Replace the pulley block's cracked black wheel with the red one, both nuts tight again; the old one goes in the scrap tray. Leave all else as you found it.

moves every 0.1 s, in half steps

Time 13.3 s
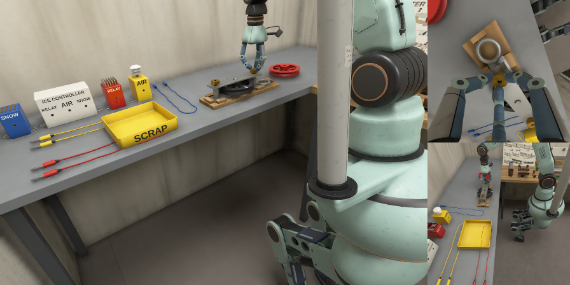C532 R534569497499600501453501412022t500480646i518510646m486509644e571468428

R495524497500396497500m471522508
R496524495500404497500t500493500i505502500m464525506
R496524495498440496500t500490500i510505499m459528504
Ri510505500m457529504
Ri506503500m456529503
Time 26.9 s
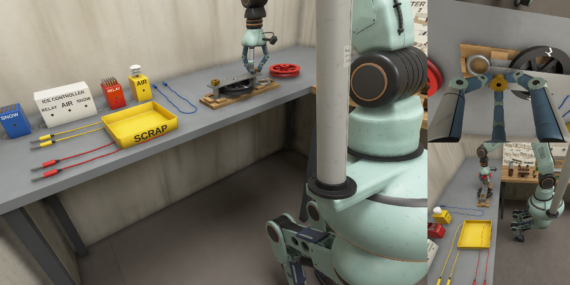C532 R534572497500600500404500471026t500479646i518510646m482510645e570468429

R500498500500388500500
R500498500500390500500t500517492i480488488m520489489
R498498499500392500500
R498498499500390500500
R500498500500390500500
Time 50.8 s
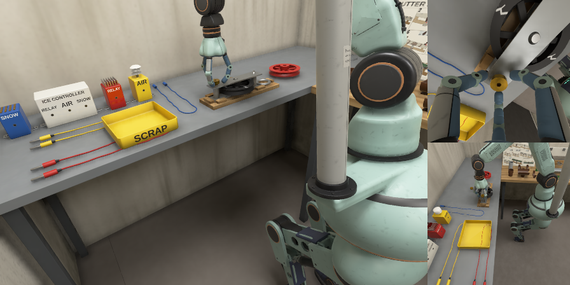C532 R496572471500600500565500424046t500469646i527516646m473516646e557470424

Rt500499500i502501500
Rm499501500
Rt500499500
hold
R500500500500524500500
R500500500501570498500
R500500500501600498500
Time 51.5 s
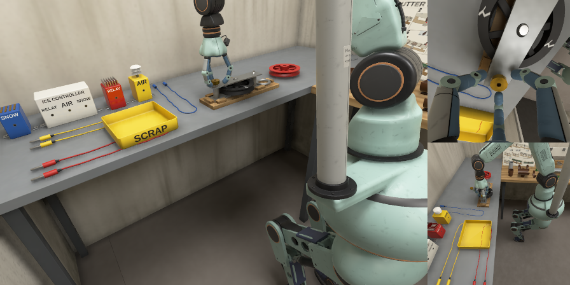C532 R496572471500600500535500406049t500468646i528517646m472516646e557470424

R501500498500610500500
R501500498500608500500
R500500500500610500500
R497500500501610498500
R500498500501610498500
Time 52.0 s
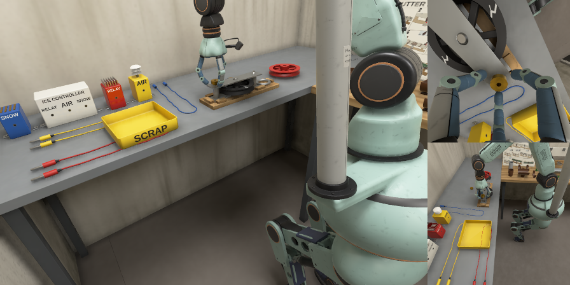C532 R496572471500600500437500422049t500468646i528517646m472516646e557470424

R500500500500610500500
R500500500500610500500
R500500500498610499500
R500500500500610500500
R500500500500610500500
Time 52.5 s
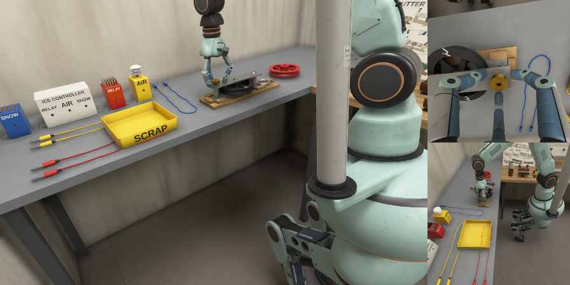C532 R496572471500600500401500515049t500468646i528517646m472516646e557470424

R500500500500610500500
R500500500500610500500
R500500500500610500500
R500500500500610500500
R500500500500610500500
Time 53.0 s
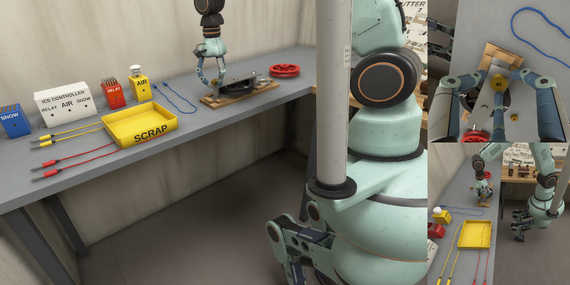C532 R496572471500600500454500589049t500468646i528517646m472516646e557470424

R501500498500610500500
R501500498500610500500
R500500500498610499500
R497500500498610499500
R500500500501610498500
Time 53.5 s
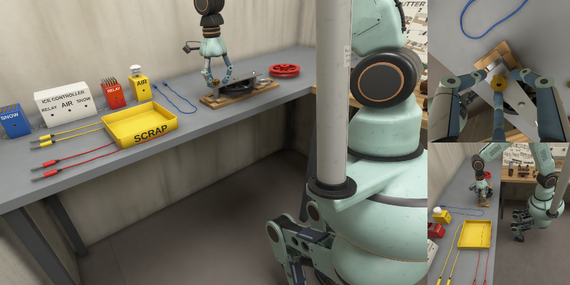C532 R496572471500600499562500579049t500468646i528517646m472516646e557470424

R501500498501610498500
R500500500500610500500
R500500500500610500500
R500500500501612498500t500511500i490494500m510494500
R500500500501612498500
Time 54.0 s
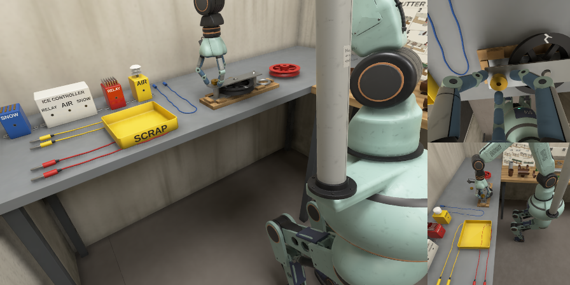C532 R496572471500600500600500496045t500470646i527516647m474515646e557470424

R498500499500584500500t500503500i495497499m505497499
R500500500500540500500t500516493i479488489m520488489
R500500500500510500500t500506498i491495497m508495497
Rt500518492i477487487m521488488
R500498500500474500500t500526486i467482477m532482478
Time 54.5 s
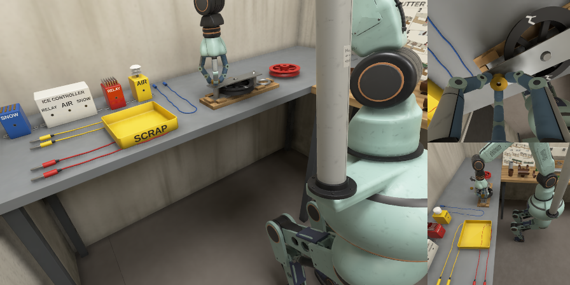C532 R496572471500600500591500458026t500479645i519511646m482510645e557470424

R500498500500430500500t500525486i468482477m530483478
R500498500500400500500t500523488i472483480m529485481
R500498497500390500500t500522488
R500498497499390502500t500524487i471481479m531485479
R500498500499390502500t500525485i469479475m533483476
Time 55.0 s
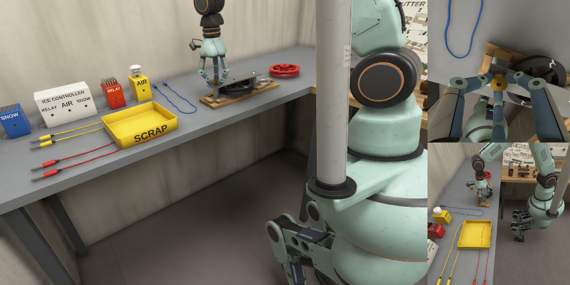C532 R496572471500600500591500542025t500480645i517511645m482509645e557470424

R500498500500390500500t500526485
R500498497500390500500t500525485i469480476m533484476
R500498497499388502500t500525486i470480477m533484477
R500498500499390502500t500524487
R500498500500392500500
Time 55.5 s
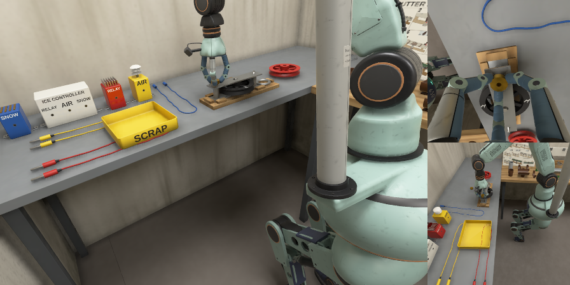C532 R496572471500600500499500600024t500480645i517511645m482510645e557470424

R498498499500390500500
R498498499499390502500
R500498497499390502500
R500498497500390500500t500524487i471480478m532485478
R498498499500390500500
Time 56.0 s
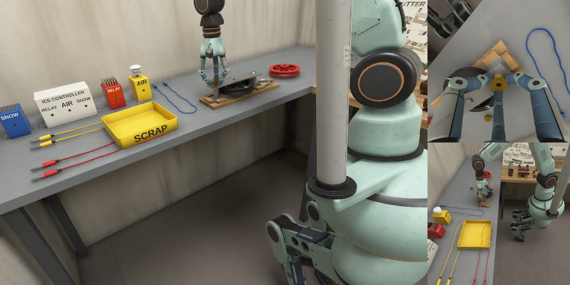C532 R496572471500600500413500550024t500480645i517511645m482510645e557470424

R498498499500390500500
R500498497500390500500
R500498497499390502500
R500498497499390502500t500523487i472480478m532486478
R500498497500390500500
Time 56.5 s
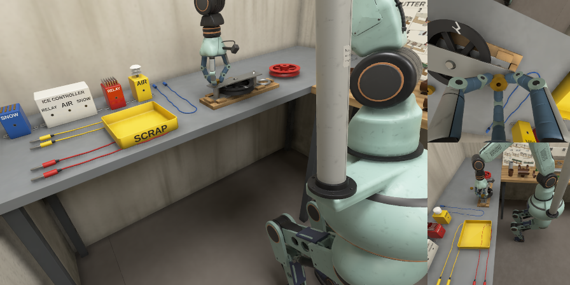C532 R496572471500600500413500450024t500480645i517511645m482510645e557470424

R500498497500390500500
R501498498500390500500t500524487i471481478
R501498498500390500500
R501498498500388500500
R501498498500390500500
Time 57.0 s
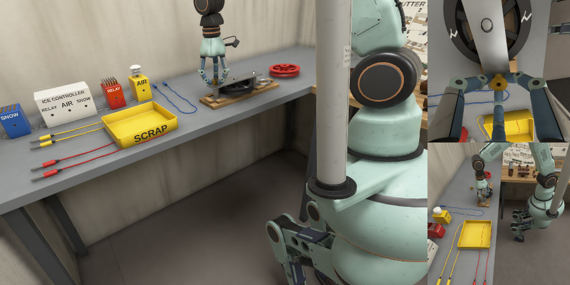C532 R496572471500600500500500400024t500480645i518510645m483510645e557470424

R501498498500390500500
R500498500499390502500
R500498500499416502500t500513494i484489491m518492491
R501498498500458500500t500499500i499500500m500499500
Rt500498500i501501500m498501500
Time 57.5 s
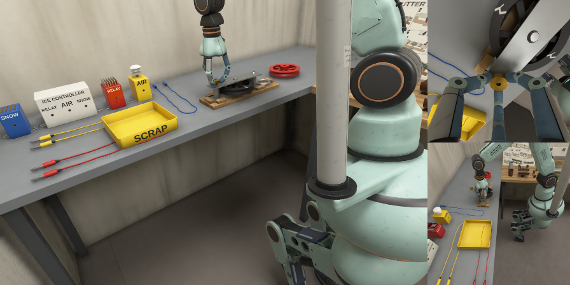C532 R496572471500600500564500423026t500478645i519511646m482510645e557470424

Rt500496500i503502500m497502500
Rt500494500i506503500m495504500
Rt500493500i507503500m494504500
Rt500496501i505502501m495503501
hold
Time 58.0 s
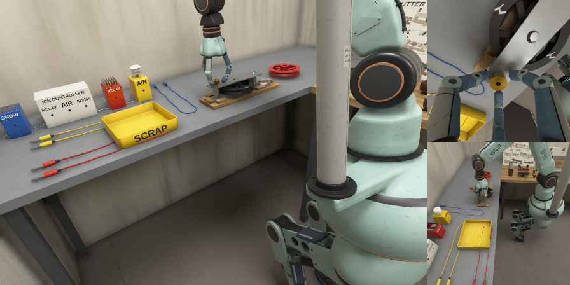C532 R496572471500600500564500423044t500470647i526515647m474515646e557470424

hold
hold
Rt500499500
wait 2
R500500500500546500500
R500500500500592500500
R500500500500608500500
R500500500501608498500
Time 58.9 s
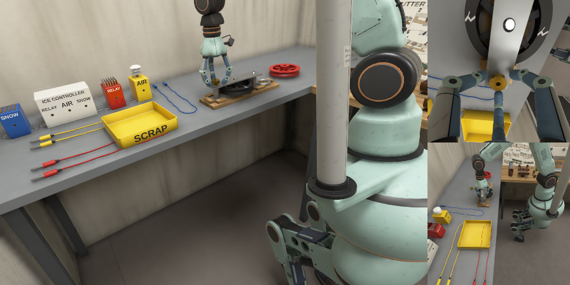C532 R496572471500600500525500403044t500469647i527515647m474515646e558470424

R499500502501610498500
R497500500500610500500
R500500500500610500500
R501500498498610499500
R500500500498610499500
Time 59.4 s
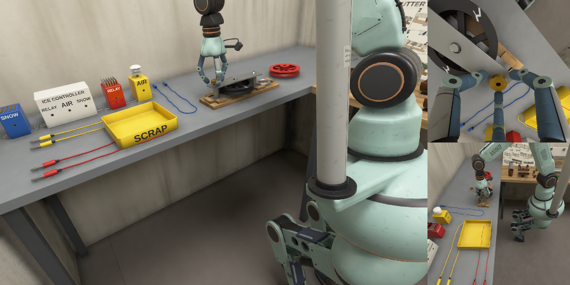C532 R496572471500600500422500437045t500469647i527515647m474515646e557470424

R500500500500610500500
R500500500500610500500
R500500500500610500500
R500502500501610498500
R500500500501610498500
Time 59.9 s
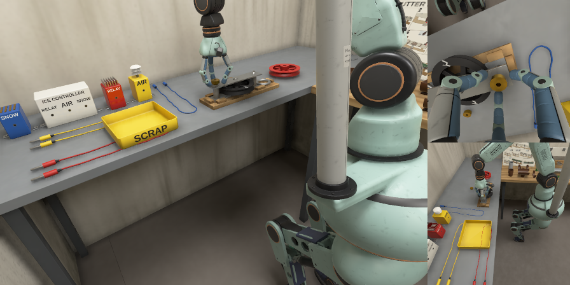C532 R496572471500600500407500536045t500469647i527515647m474515646e557470424

R500500500500610500500
R500500500500610500500
R500500500500610500500
R500500500500608500500
R500500500500610500500
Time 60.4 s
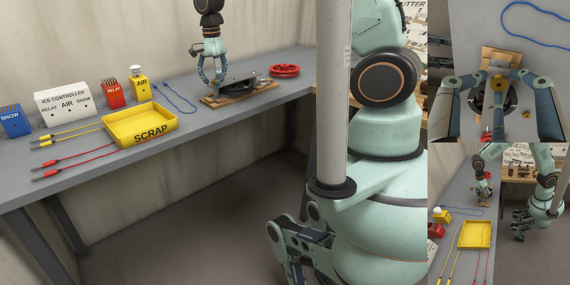C532 R496572471500600500484500599045t500469647i527515647m474515646e557470424

R500500500500610500500
R500500500500610500500
R500500500500610500500
R500500500500610500500
R500500500500610500500
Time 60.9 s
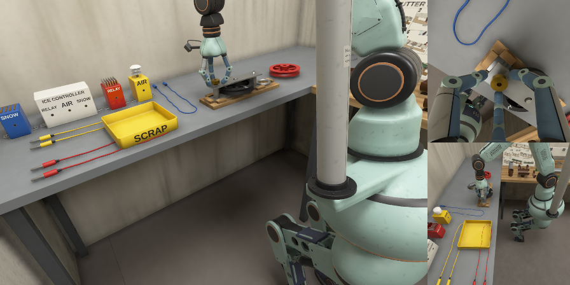C532 R496572471500600500577500564045t500469647i527515647m474515646e557470424

R500500500501608498500
R500500500501608498500t500505500i495498500m504498500
R500500500500610500500
R500500500500602500500t500505500i495497500
R500500500500562500500t500505500i495497500m504498500
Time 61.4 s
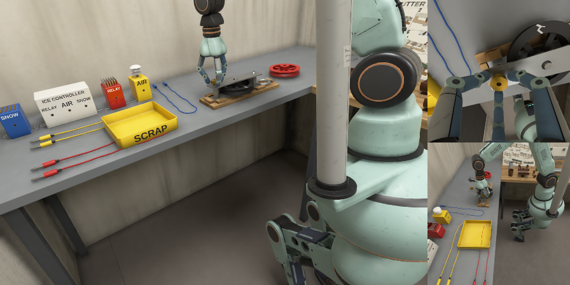C532 R496572471500600500595500468036t500474647i522513647m477513646e557470424

R500500500500522500500t500505500m504498500
Rt500501500i499499499m501499500
R500500500500492500500t500506497i490494495m508495496
R498500499500452500500t500512494i482490490m515491492
R498500499500412500500t500511495i485491492m513493493
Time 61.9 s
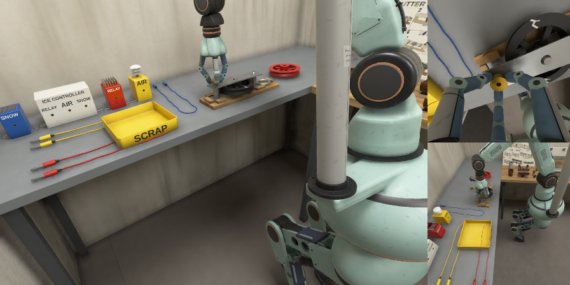C532 R496572471500600500596500473026t500479646i518511646m481510645e557470424

R498498499500394500500t500514494i481488489m517491491
R500498500500390500500t500517492i477485486m523489487
R500498500499388502500t500520489i473483481m526487483
R501498498499390502500t500522488i471481479m529485481
R501498498500390500500t500524486i469480477m531484478
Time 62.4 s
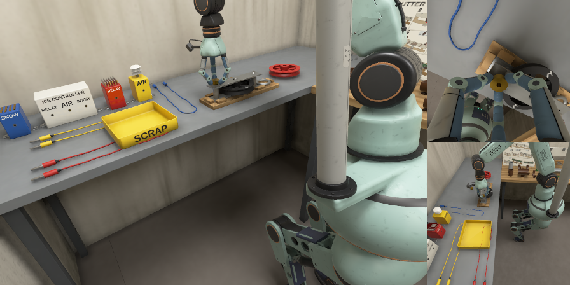C532 R496572471500600500573500568025t500480645i517511645m482509645e557470424

R498498499500390500500i470480477m531485479
R498498499500390500500t500523487m530485479
R500498500499390502500m531485479
R500498500499390502500
R500498500500390500500
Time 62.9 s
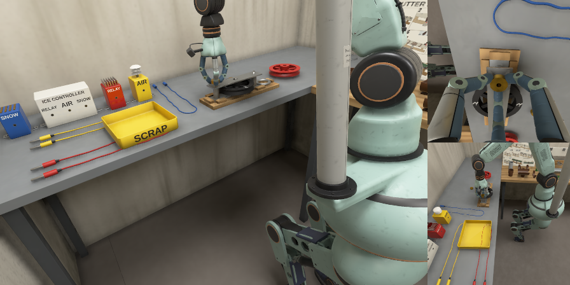C532 R496572471500600500488500599024t500480645i517511645m482509645e557470424

R498498499500390500500
R498498499500390500500
R500498500499388502500
R500498500499390502500i471479478m531486479
R498498499500390500500
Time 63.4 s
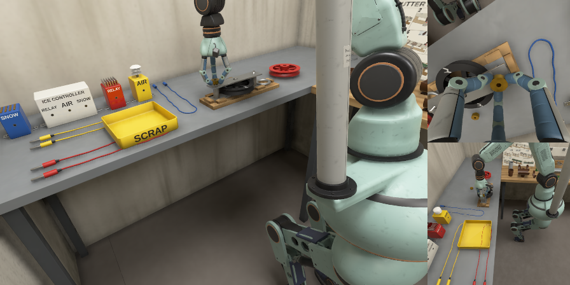C532 R496572471500600500408500539024t500480645i517511645m482509645e557470424

R498498499500390500500
R498498499500390500500
R498498499500390500500
R498498499500388500500
R498498499499390502500
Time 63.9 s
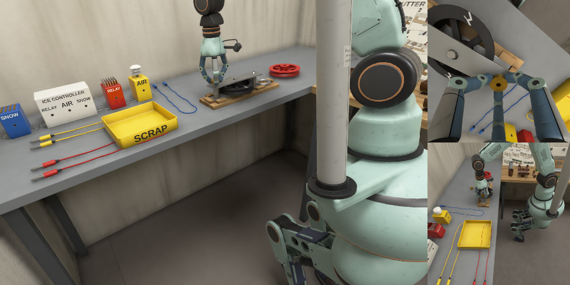C532 R496572471500600500426500432024t500480645i518510645m482509645e557470424

R498498499499392502500
R500498497500390500500
R500498497500388500500
R500498500500390500500
R500498500499388502500
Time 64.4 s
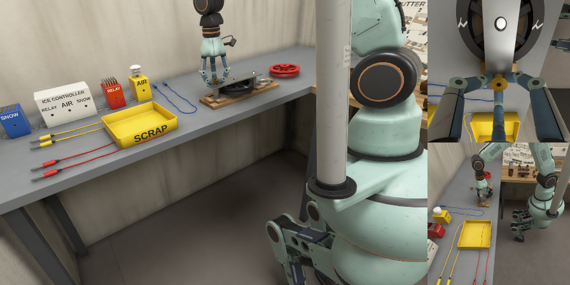C532 R496572471500600500511500401024t500480645i518510646m483510645e557470424

R501498498499398502500t500518491i476485485m523489486
R500498500502438501500t500506497i491494496m508496496
R498498499502478501500t500499500i501500500m499500500
Rt500497500i503501500m498501500
Rt500495500i504502500m496502500
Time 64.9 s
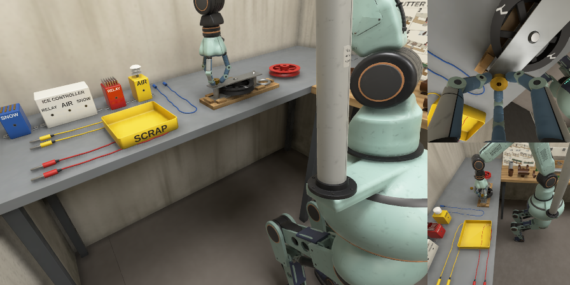C532 R496571471500600500565500424028t500478645i520511646m481510645e557470424

Rt500492501i506504500m494504501
Rt500494501i506504500m494504501
Ri504502500m496503501
Ri501501500
hold
hold
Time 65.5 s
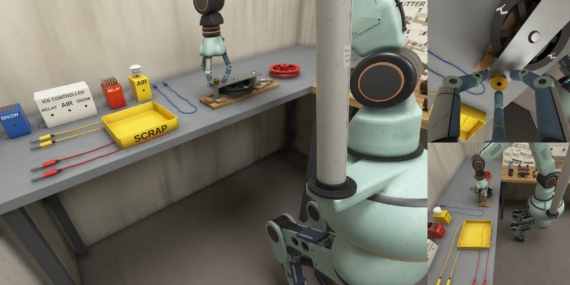C532 R496571471500600500565500424044t500470646i526515646m474515646e557470424

R502500501498546499500
R502500501498592499500
R500500500500608500500
R500500500501608498500
R501500498501610498500
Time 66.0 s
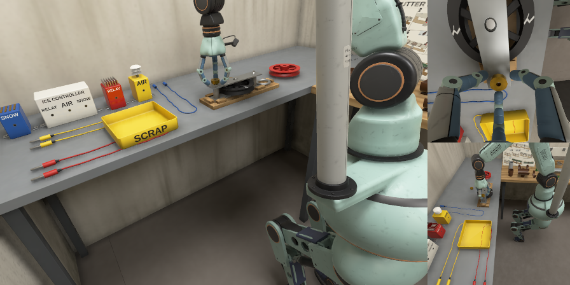C532 R496571471500600500485500401044t500470646i526516646m474515646e557470424

R500500500500612500500
R500500500500610500500
R500500500500610500500
R500500500500608500500
R500500500500608500500
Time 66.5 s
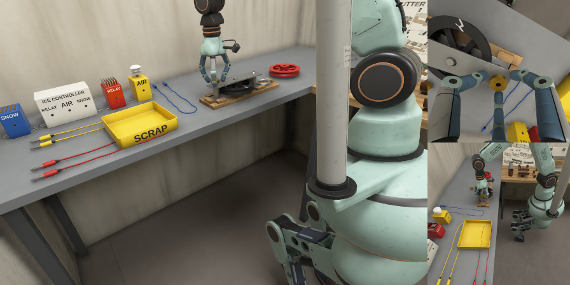C532 R496571471500600500407500463044t500470646i526516646m474515646e558470423

R500500500500610500500
R500500500498610499500
R500500500498610499500
R500500500500610500500
R500500500501610498500
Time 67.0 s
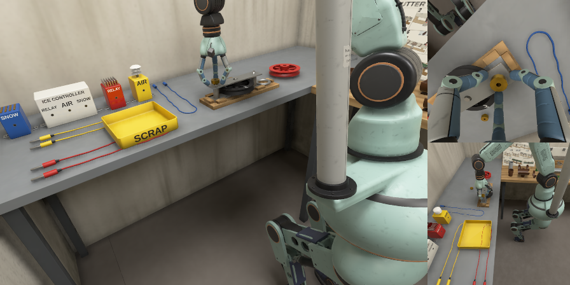C532 R496571471500600500422500562044t500470646i526516646m474515646e557470424

R500500500500610500500
R500500500500610500500
R500500500500610500500
R500500500500610500500
R500500500500610500500
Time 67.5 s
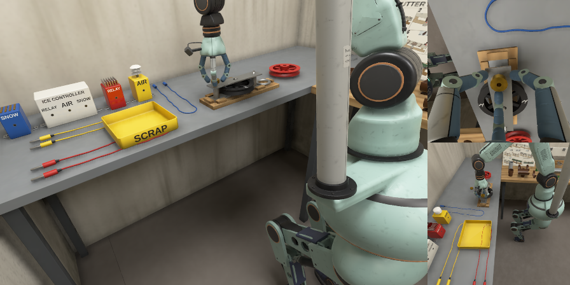C532 R496571471500600500514500599044t500470646i526516646m474515646e557470424

R500500500500610500500
R500500500500610500500
R501500498500610500500
R501500498501610498500
R500500500500610497500
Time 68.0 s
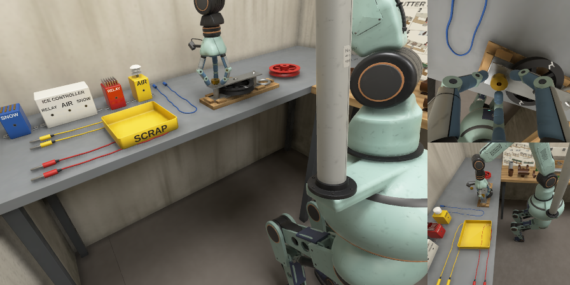C532 R496571470500600500593500538044t500470646i526516646m474515646e557470423

R499500502500608500500t500504500i495497500m504498500
R500500500500610500500i492495500
R501498498500602500500t500504500i496497500
R500500500500566500500t500504500i496497500m504498500
Rt500504500m503498500
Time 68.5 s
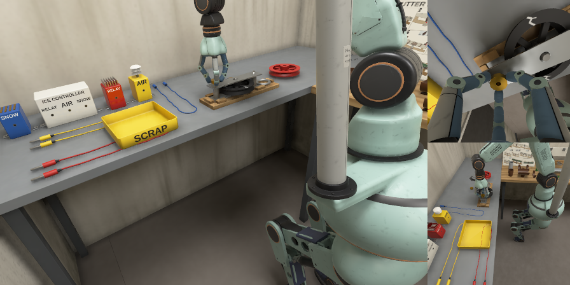C532 R496571471500600500591500459032t500476646i520511647m479512646e558470424

Rt500504500m503498500
R500500500500492500500t500508497i488493494m510494495
R500500500500454500500t500516492i477487487m520488488
R500500500500412500500t500514493i480489488m517490490
R498498499500392500500t500514493i480487488m519491490
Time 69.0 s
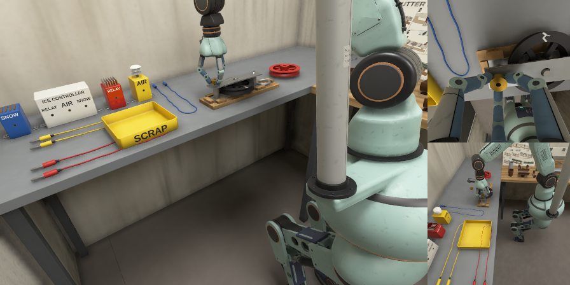C532 R496572471500600500600500503025t500479645i517511646m482509645e557470424

R500498497500390500500t500516492i478485486m522490488
R501498498500390500500t500519490i475483483m525488485
R501498498499390502500t500521488i473482480m528486482
R500498497499390502500t500524486i470480477m530485479
R501498498500390500500t500523487
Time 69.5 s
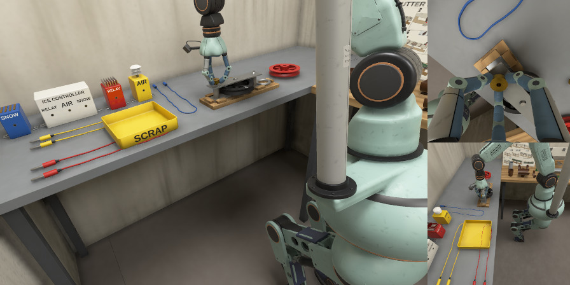C532 R496572471500600500557500582024t500480645i517511646m482510645e557470424

R501498498500390500500t500523487i469480476m530484478
R501498498499390502500t500524486i469479475m531484478
R501496498499390502500
R501496498500390500500
R501498498500390500500
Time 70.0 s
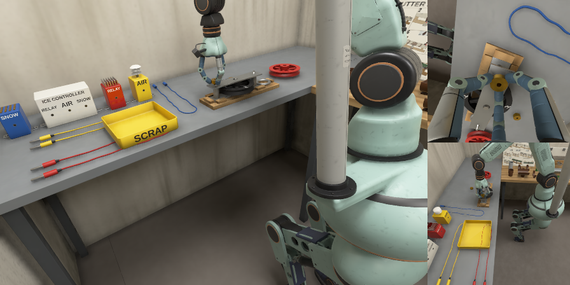C532 R496572471500600500448500586024t500480645i517511645m483510645e558470423

R501498498500390500500
R500496500500392500500
R500496500500390500500i468479474m532483477
R501498498500390500500
R501498498500390500500
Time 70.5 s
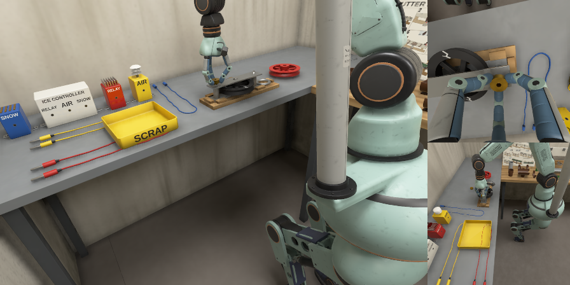C532 R496572471500600500400500509024t500480645i517511645m483510645e558470423

R501496498500390500500
R501496498500390500500
R501498498500390500500
R501498498500390500500
R500496500500390500500
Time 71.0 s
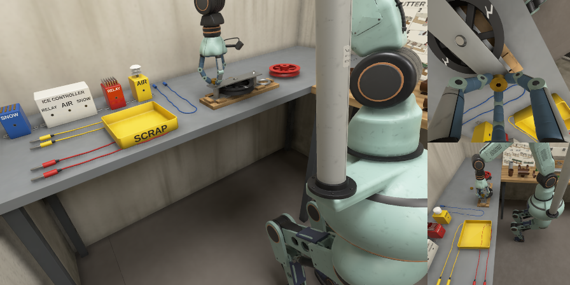C532 R496572471500600500442500419024t500480645i517511645m482510645e558470423

R500496500500390500500
R501498498500390500500t500525485i468478474m533484476
R501498498500390500500
R501498498500388500500
R500498500500396500500t500520490i475482482m526487484
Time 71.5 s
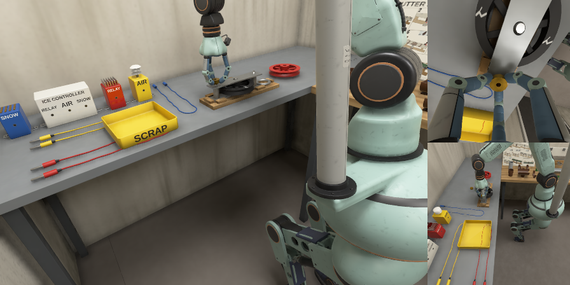C532 R496571471500600500550500413024t500480645i517510645m483510645e557470424

R500498500500436500500t500507497i490494495m510495496
Rt500499500i500501500m499500500
Rt500497500i502502500m497501500
R500498500500500500500t500496500i504502500m496503500
Rt500493500i507503500m494504500
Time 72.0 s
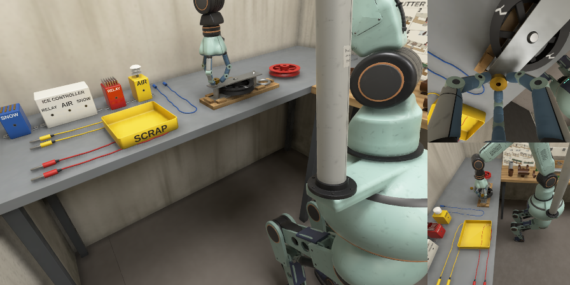C532 R496571471500600500565500424031t500476645i520512646m479511645e557470424

Rt500494501m495504501
hold
Ri502501501
Rm499501501
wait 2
R500500500500542500500
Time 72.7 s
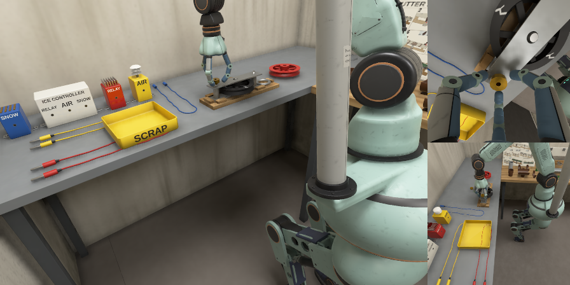C532 R496571471500600500562500421045t500470646i526515647m474515647e557470424

R500500500500586500500
R500500500500602500500
R500500500500600500500
R500500500500602500500
R500500500501602498500
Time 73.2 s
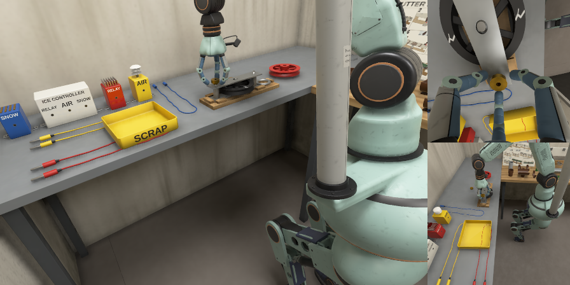C532 R496571471500600500471500404045t500470646i526515647m474515647e558470423

R500500500501602498500
R500500500500602500500
R501500498500602500500
R501500498500602500500
R500500500500602500500
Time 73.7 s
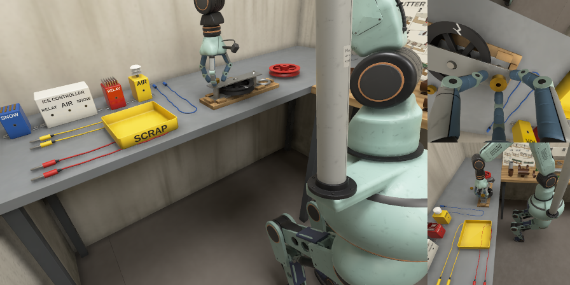C532 R496571470500600500408500460045t500470646i526515647m474515647e558470423

R499500502500602500500t500505501i495497500m505497500
R500500500500602500500t500509501
R500500500500594500500t500505500i495497500m505497500
R500500500500558500500t500504500i495497500m505497500
R500500500498520499500t500509496i488493495m512493495
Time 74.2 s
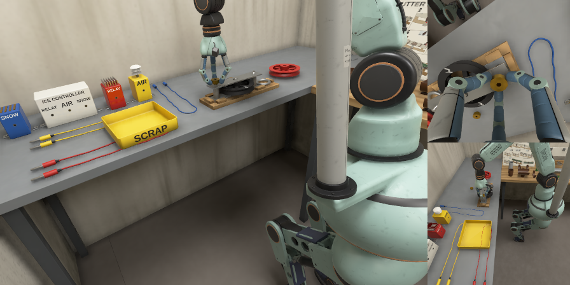C532 R496571471500600500409500542030t500478647i520511647m480512647e558470423

Rt500501499i498499499m502499499
R500500500500494500500t500505498i493496497m508495496
R500500500502458501500t500509496i488493494m512492494
R500500500500418500500t500514494i483490491m517489491
R500498500500400500500m517491491
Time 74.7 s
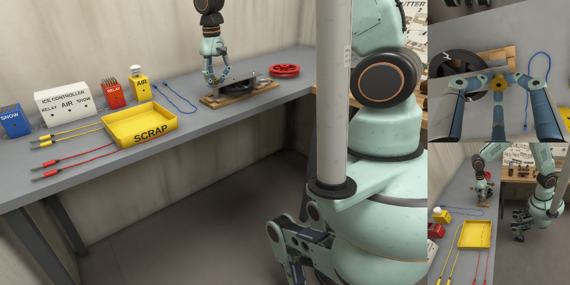C532 R496571471500600500401500512026t500479646i517511646m481510646e557470423

R500498500499398502500t500514494i483489491m520490490
R500498500499398502500t500515493i482488489m521490488
R500498500500398500500t500517492i480487488m523489487
R498498499500398500500t500516493i481488489m522490488
R498498499500396500500
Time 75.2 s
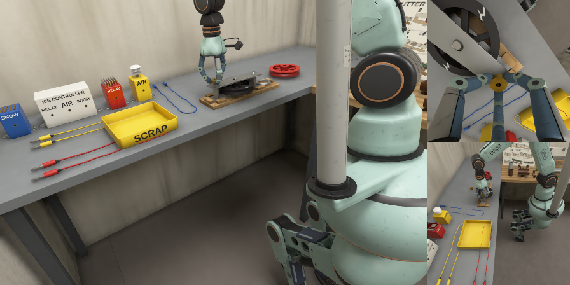C532 R496571471500600500441500419025t500479646i517510646m481510646e557470424

R500498500500396500500t500515493i482488490m521490489
R500498500499398502500
R498498499499398502500i483489490m520491490
R500498497500398500500t500514493m519491490
R500498497500398500500t500514494i483490491m518492491
